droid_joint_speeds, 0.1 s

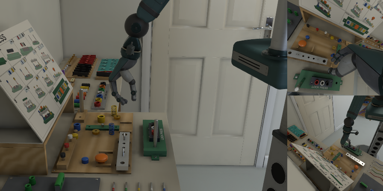R joints -72 48 97 23 22, 201 516 146, -33 -30 -90, 55 71 -44, 23, tips 15 28 124, 24 66 125, 6 66 126. Torso joints 770. Base. Camera -768 759 558, 89 -27 -37, -28 -96 3

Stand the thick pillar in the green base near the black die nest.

[0.28, 0.23, -0.47, -0.13, -0.40, 0.77, 0.000, 0.000, 0.000, 0.000, 0.000, 0.000, 0.000, 0.000, 0.000, 0.000, 0.000, 0.000, 0.00]
